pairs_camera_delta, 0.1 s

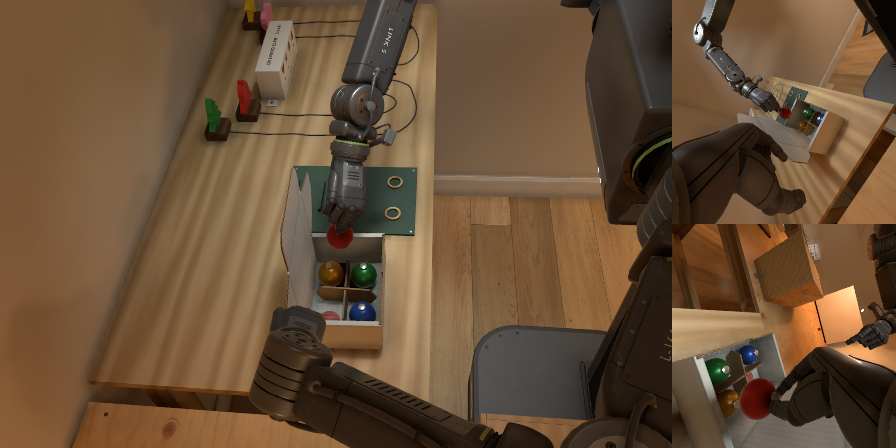R 4 0 1056, -35 67 66, 21 74 -64, 2, tips 13 29 105, 13 49 106, 6 37 56, -8 35 50, -18 34 45. L -50 169 800, -24 53 81, -24 77 -58, 24, tips 13 -14 104, 13 -65 105, 5 -36 62, -9 -34 56, -18 -32 50. Base. Camera 983, -10 -62 -78

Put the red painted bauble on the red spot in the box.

R: position x=-16 y=+57 z=-39 rotation rx=-0.3 ry=-0.3 rz=+0.3 grip=-2 thumb thumb_x=+1 thumb_y=+7 thumb_z=-2 index index_x=+1 index_y=-7 index_z=-2 middle middle_x=+0 middle_y=+0 middle_z=+0 ring ring_x=+0 ring_y=+0 ring_z=+0 little little_x=+0 little_y=+0 little_z=+1 | L: position x=+0 y=+0 z=+0 rotation rx=+0.1 ry=+0.0 rz=+0.0 thumb thumb_x=+1 thumb_y=-1 thumb_z=+0 index index_x=+1 index_y=+0 index_z=+0 middle middle_x=+0 middle_y=+0 middle_z=+0 ring ring_x=+0 ring_y=+0 ring_z=+0 little little_x=+0 little_y=+0 little_z=+0 | base forward=+0 left=+0 turn_left=+0.0
